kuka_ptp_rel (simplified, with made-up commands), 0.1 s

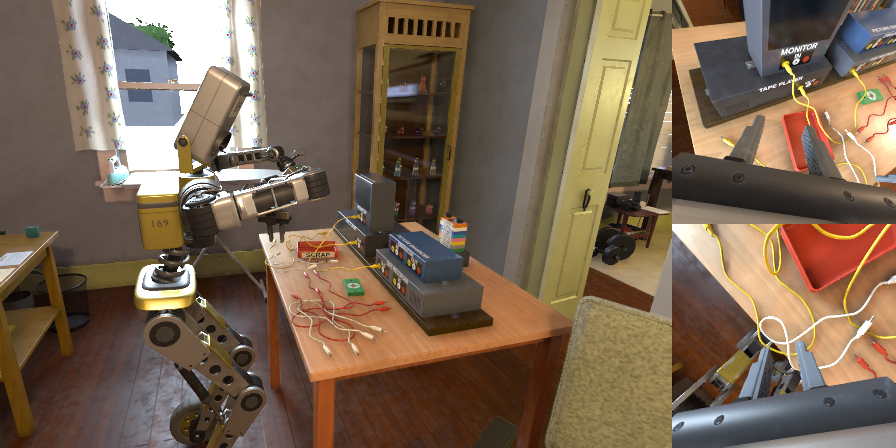R joints 102 1 -99 109 -89 72 50, 297 101 901, 9 15 -98, 86 -51 0, 30. L joints 101 82 -89 117 -81 52 -3, 475 273 1028, 59 -45 -67, -61 -79 -1, 47. Torso joints 349. Base. Camera 27 -1261 1409, 33 89 -31, 94 -34 2

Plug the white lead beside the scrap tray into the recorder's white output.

R: PTP_REL {A1 -0.11, A2 0.88, A3 -0.24, A4 0.98, A5 -1.18, A6 -0.78, A7 1.14}
L: PTP_REL {A1 0.01, A2 -0.01, A3 0.00, A4 0.03, A5 -0.03, A6 0.01, A7 0.05}
